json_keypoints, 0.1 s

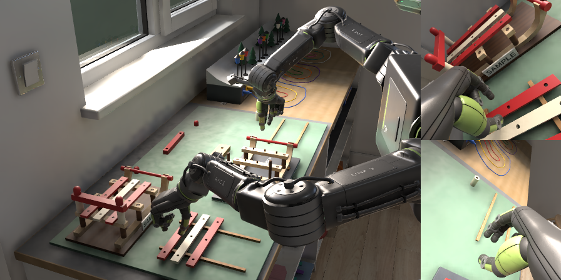R 388 -415 102, 3 -1 -100, -28 -96 0, 28, tips 15 25 125, 23 69 126, 6 68 125, -10 40 64, -21 39 58. L 594 89 48, -1 0 -100, -97 26 1, 17, tips 15 -25 124, 15 -69 125, 6 -44 74, -10 -40 66, -21 -39 59. Base. Camera 367 988 763, 13 -88 -46, -99 -13 -2
{"right": {"points": [384.9, -413.8, 222.2, 395.1, -391.6, 102.3, 381.6, -437.9, 102.3], "thumb": [14.8, 25.2, 124.6], "index": [23.4, 68.6, 125.8], "middle": [6.4, 68.2, 125.0], "ring": [-9.6, 40.1, 64.2], "little": [-20.9, 38.8, 58.3]}, "left": {"points": [594.8, 88.9, 167.7, 576.5, 94.3, 47.8, 611.9, 84.7, 47.6], "thumb": [14.9, -24.6, 124.1], "index": [15.3, -68.9, 125.2], "middle": [6.3, -43.8, 73.7], "ring": [-9.7, -40.1, 66.2], "little": [-21.4, -38.9, 59.3]}, "base": [0.0, 0.0, 0.000]}

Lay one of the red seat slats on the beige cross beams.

{"right": {"points": [392.8, -468.4, 213.8, 403.0, -446.0, 93.9, 389.4, -492.6, 93.8], "thumb": [15.2, 24.7, 124.6], "index": [23.4, 68.7, 125.8], "middle": [6.4, 68.3, 124.9], "ring": [-9.6, 40.2, 65.1], "little": [-20.9, 38.8, 59.3]}, "left": {"points": [594.6, 88.9, 168.4, 576.5, 94.2, 48.5, 612.4, 84.5, 48.4], "thumb": [15.0, -24.6, 124.1], "index": [15.2, -68.5, 125.2], "middle": [6.3, -43.9, 74.0], "ring": [-9.7, -40.1, 66.4], "little": [-21.2, -38.9, 59.0]}, "base": [-0.1, -0.1, 0.000]}
